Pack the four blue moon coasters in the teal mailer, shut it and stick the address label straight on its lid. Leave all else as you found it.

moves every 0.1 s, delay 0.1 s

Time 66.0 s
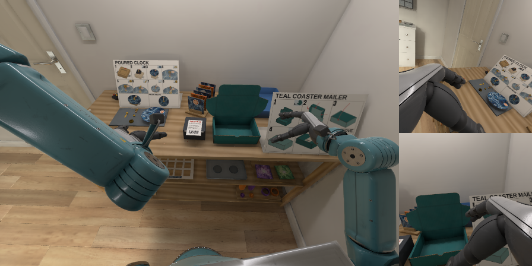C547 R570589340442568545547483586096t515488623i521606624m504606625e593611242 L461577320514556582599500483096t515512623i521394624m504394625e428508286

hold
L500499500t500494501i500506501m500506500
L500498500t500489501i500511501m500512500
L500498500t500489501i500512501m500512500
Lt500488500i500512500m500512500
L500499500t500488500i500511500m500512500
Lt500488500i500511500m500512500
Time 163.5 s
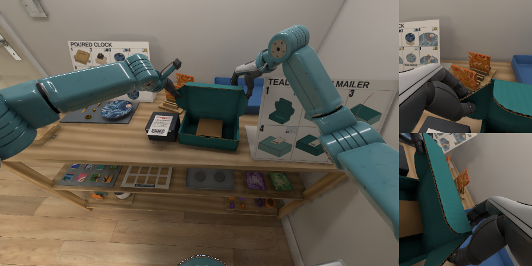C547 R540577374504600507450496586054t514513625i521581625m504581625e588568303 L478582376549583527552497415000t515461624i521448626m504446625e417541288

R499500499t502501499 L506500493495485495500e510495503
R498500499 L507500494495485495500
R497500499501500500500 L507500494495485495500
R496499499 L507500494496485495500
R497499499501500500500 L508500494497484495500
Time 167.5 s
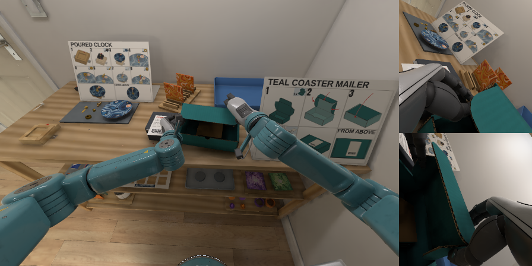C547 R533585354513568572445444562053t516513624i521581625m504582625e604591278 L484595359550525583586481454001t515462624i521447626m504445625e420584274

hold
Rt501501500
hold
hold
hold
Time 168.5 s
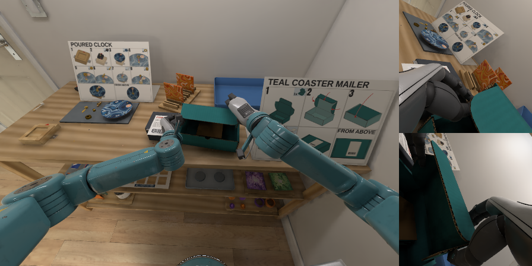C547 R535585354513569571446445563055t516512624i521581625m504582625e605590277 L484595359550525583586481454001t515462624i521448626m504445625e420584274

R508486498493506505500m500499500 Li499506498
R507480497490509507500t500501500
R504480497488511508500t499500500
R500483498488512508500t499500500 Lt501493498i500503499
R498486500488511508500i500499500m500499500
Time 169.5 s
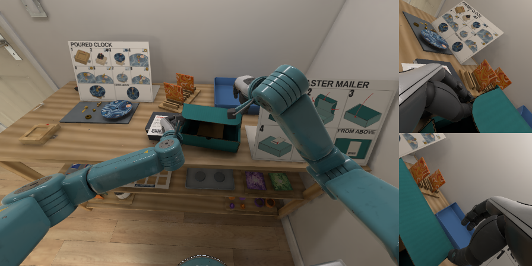C547 R534573352510594533487468594051t515514624i521580625m504580625e583585295 L484595358550525583586480453001t515463625i521449626m504446625e420584274

R483502500488511508500t500504500i500497500m500498500e475491515
R480505500488510508500t500501500i500499500m500499500e492477517
R481506500488510508500t500504500i500498500m500498500e505468518
R486505500490509507500t500499500i500501500m500500499e506470515
R492504500494505504500t500499500m500501500e503483508
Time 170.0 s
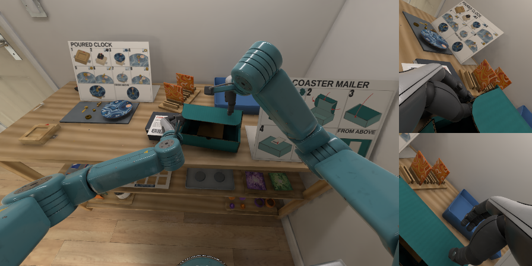C547 R525575350502599513506487599046t515517624i521577625m504578625e578577302 L484595358550525583586481453001t515463625i521449626m504446625e420584274

R497502501i500501500m500501500
hold
R500500500
hold
R496502501498502501500 Lt501490497i499504498
R488507503496504503500
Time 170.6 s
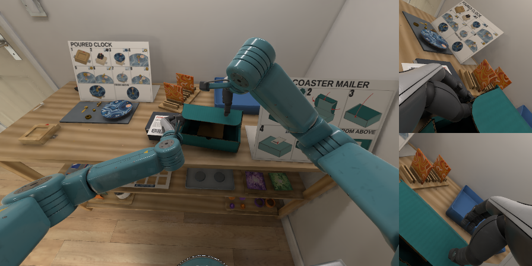C547 R524576350500600510509490599048t515515624i521578625m504579625e579572304 L484595358550525583586481453001t515463625i521449626m504446625e420584274

R484510504495505504500e487499503
R488511503495505504500
R494509502495504504500 Lt501495499i500502500m500502499
R498509501496503503500e499501500 Lt501500500i500499500m500499500e500504498
R499507500499502501500e504499500 L501501500t500501500i500499500
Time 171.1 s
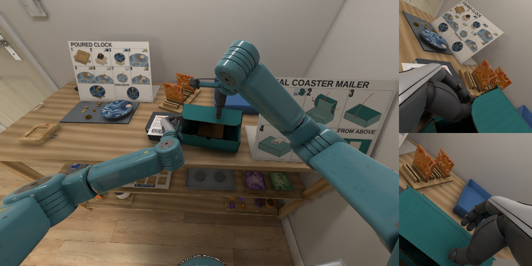C547 R518581351494600500517501598048t515515624i521578625m504579625e574573305 L484596358550525583586481453002t515464625i521449626m504446625e420585274

R500505499502501500500e507498500 Lt500502500i500499500m500498500e502507496
R500504497505501499500t500501500i500499500m500499500e507500498 L500498500t500502500i500499500m500498500
R500504497506500499500e506503497 Lt500503500i500498500m500497500e503508495
R499505497506500499500t500503500i500498500e505504497 L500498497t500505500i499495500m500496500
R499505497505500499500t501507500i500496500m500498500 L501499492t500509500i500485501m500491500e501510492
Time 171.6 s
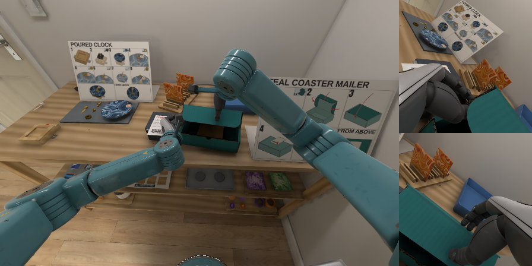C547 R518583351494600506519496598048t515516624i521578625m504579625e576573304 L484595358551525582586480453007t515466625i521446626m504443625e420587272

R499505497505500499500 L499497486t500506500i500487500e499512489
R499506497506500499500m500497499 L497497480t501505500i500492499e497515485
R499508496508500498500i500496499m500496499 L487495483t501504500e491515481
R499510495510500497500m500497499 L472492492t502503500e484513478
R499512494512500497500t500503499m500496499 L463490497500501502500e479509477
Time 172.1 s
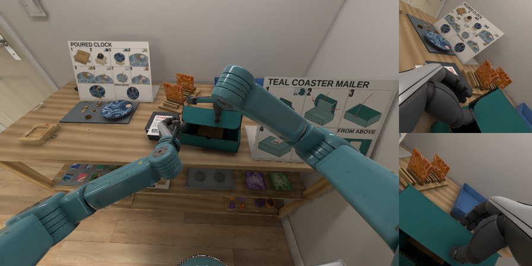C547 R517584350496598517519484597044t515519624i521577625m504578625e578575303 L482594351551526582586480453025t514473624i521433625m504434625e419593266

R499511494513500497500t500505499i500496500m500496500 L463491497500503505500t501500500e476504479
R499511494513500497500 L468491493499505509500t500498500e472495484
R499511495514500497500 L473491490499507513500i501501500e468486489
R499512495515500497500i500496500 L476490488499508515500
R499514495517500496500 L477491487498509516500
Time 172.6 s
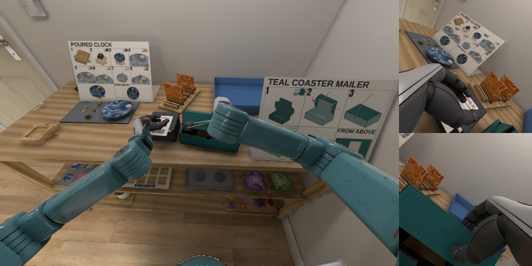C547 R517589347501592540518461590040t515520624i521574625m504576625e582579300 L465589347553533578584490447025t515474624i521433625m504434625e405593256

R499515495518500496500t500505500i500496500m500497500 L477491487498509516500
R499515496519500496500 L477491487498509516500
R499512497515500496500 L482493489498507513500
R500507499t501505499i500496499m500497499 L491496495499504507500
R500504501502500499500
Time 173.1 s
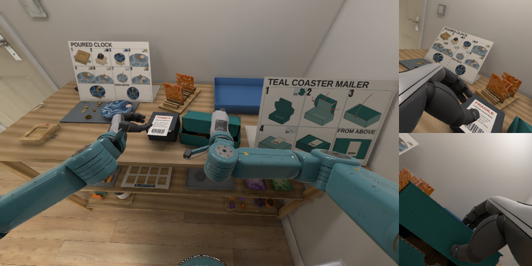C547 R517594346505575566514434574035t515523624i521572625m504574625e583584296 L454585340553550569575511435024t516473624i522434625m504434625e390582250

Rt500502500i500497500m500498500
Rt500501500i500498500
Ri500499500
Rt500501500m500499500
Rt501500500
Ri500499500 L500501501
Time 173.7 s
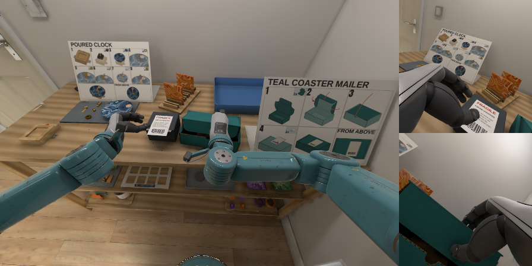C547 R517595346506574567514433573035t515523624i521572625m504573625e583585296 L453585339552551568574512434024t516473624i522434625m504434625e389581250

hold
Rt500500501
hold
Rm501500500
Ri499500500m501500500 L499499500500501501500
R500505500502500500500i499500500m499500500 L491496495500504506500e487486495
R500509498503500499500t500504499i500499500m499500500 L482492490499507512500
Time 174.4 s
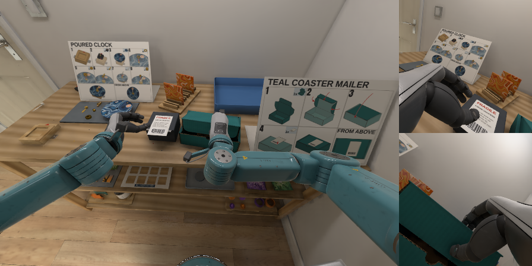C547 R516595346506573568514432572037t515521625i521572625m505573625e583585295 L452585339552553567572514432024t516473624i522434625m504434625e387579249

R500511498501501499500t501509498i500495499m500498499 L478491486498509516500
R500509498497501501500t500507499i500496500m500498500e499500499 L478490486498509516500
R498507498489500502500t500501500i500499500m500499500 L478491486498509516500
R496505498483500503500t500496501i500502500m500501500 L478491487498509516500
R496503498481500504500t500495501i500503500m500502500 L478491487498510516500
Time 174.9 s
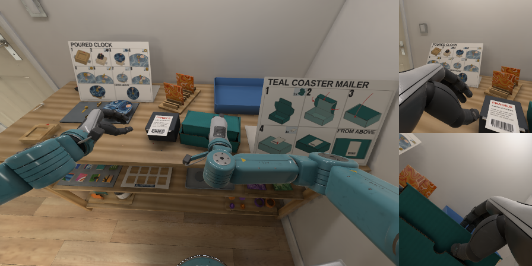C547 R516599344505581559515441579036t515522625i521573626m504574625e582586295 L440581331544570557554530421024t516473624i522434625m504434625e376564239

R498503497481500504500t500499500i499500500m500499500 L478491487498510516500
R499505496482500504500t500499500i499500500m500499500 L478491486498509516500
R499507496484500504500t500497500i500502500m500500499 L479491486498509516500
R499510496489500503500t500492500i501507500m500505500e499501500 L479491486498509516500
R499512496494500501500t500497500i501502500m500500499e501502499 L479491486498509516500
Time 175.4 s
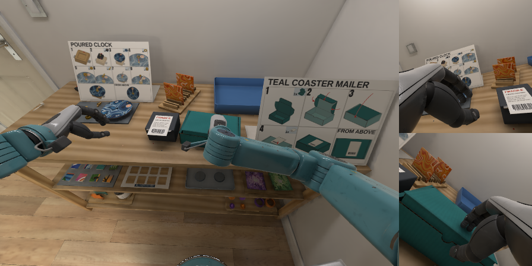C547 R515602341499594534518466592043t515519625i520575626m504579625e581586295 L430577324532582548532538413024t516473624i522434625m504434625e371553229

R499513497t500494499i500505500m501504500e501503497 L482493488499508514500
R499513497m501504500 L486494492499506511500
R500508498i500504500m501504500 L492497496499503506500
Rm500503500 L497499499
hold
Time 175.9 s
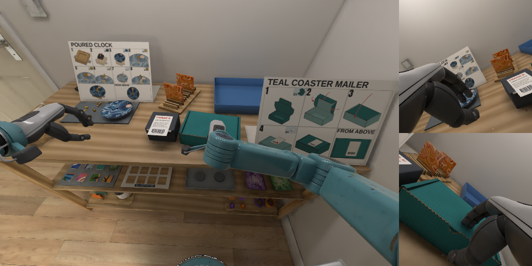C547 R514607340499595532518469593056t515512624i521581626m504585625e581587294 L422574319520588543515541410024t516473624i522434625m504434625e369546220

Rm500501501
hold
R500497500t500503500i500497500m500496501
R500486499
R501473498t500505500i500495500m500490500
R502465497500498500500t500504500i500495500m500495500
R506466498499494499500t500504500i500495500m500495500
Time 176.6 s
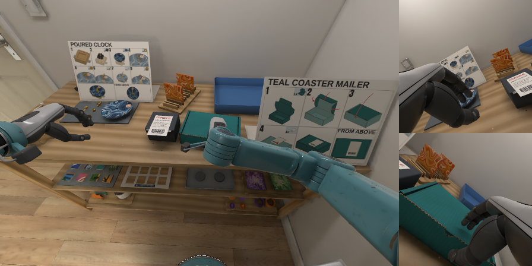C547 R515601339499595532518469593050t515515624i521579626m504580625e580586296 L422574319521588543515541410024t516473624i522434625m504434625e369546219

R513472500498490498500t500504500i500496500m500495500e519483506
R520479502498486498500i500496500e532483500
R523484503498484498500t500504500m500496500e540483493
R525486504497482497500t500504500i500497500m500497500e542483488
R525486504497482497500t500502500i500497500m500499500e542481486
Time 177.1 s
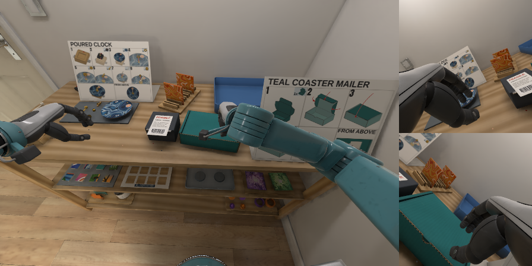C548 R522588339496596528499471596037t515520624i521572626m504573625e591577297 L422574319521588543515541410024t516473624i522434625m504434625e369546219

R525487504497482497500t501509498i500492498m500497499
R525487504497482497500t500503500i500498500m500497500
R526487504497481497500t500505499i500496499m500498500
R526487504498481498500t499498501i500501501
R523488504498484498500t500499500
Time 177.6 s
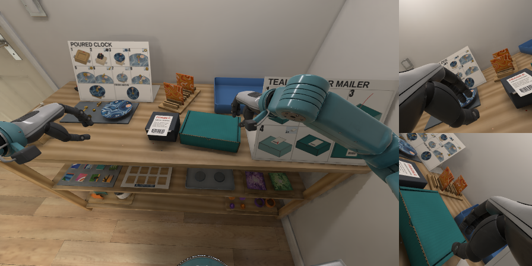C547 R536580341494598521462478590026t515527624i521566625m504569625e615565286 L422574319521588543515541410024t516473624i522434625m504434625e369546219

R519490503498487498500t501507499i500495499m500497499
R512493502498491499500t500501500i500499500m499500500
R506497501t501509498i500494498m500497499
R501500501500499500500t499498501i500503501m500499501
Rt500502500i500499500m500499500
